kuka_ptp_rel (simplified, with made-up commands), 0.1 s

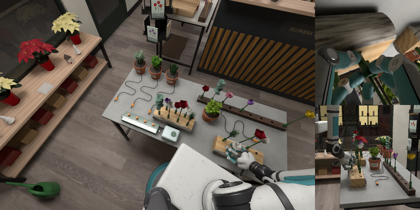R joints 44 60 126 -98 -48 -6, 383 -54 102, 37 66 -66, 36 55 75, 42, tips 0 -29 147, 14 -2 143, 17 24 147, -17 24 147, -14 -2 143. Torso joints 886. Base. Camera -5 221 994, 39 27 -88, 56 -83 0

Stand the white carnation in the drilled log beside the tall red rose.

PTP_REL {A1 0.15, A2 -0.05, A3 0.07, A4 -0.13, A5 0.02, A6 -0.04}
GRIP(44.7)
